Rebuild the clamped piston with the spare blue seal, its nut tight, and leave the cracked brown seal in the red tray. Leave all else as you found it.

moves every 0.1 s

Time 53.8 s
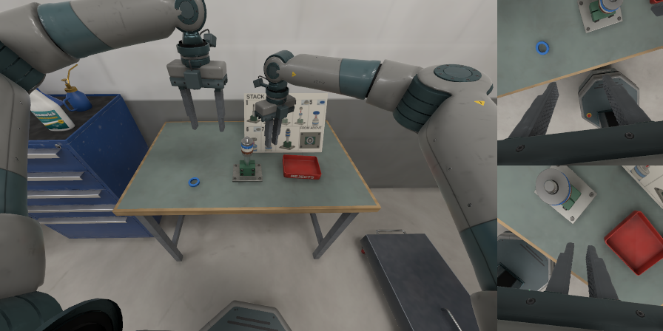C545 R523606384500600500585500553020e588536328 L471575363500600500599500486072e394521332 E508545

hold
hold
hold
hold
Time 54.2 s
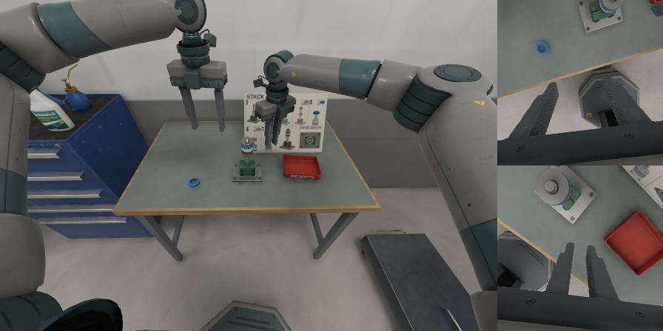C545 R523606384500600500585500553020e588536328 L471575363500600500599500486072e394521332 E508545

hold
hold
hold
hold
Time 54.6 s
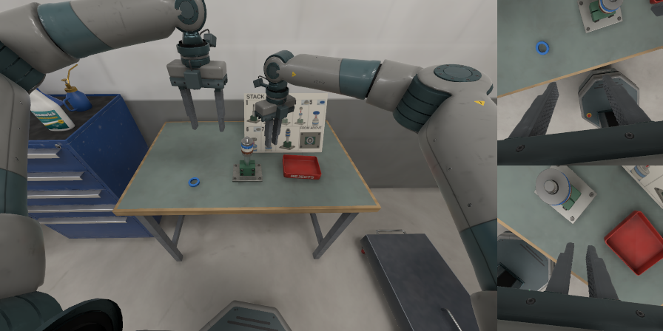C545 R523606384500600500585500553020e588536328 L471575363500600500599500486072e394521332 E508545

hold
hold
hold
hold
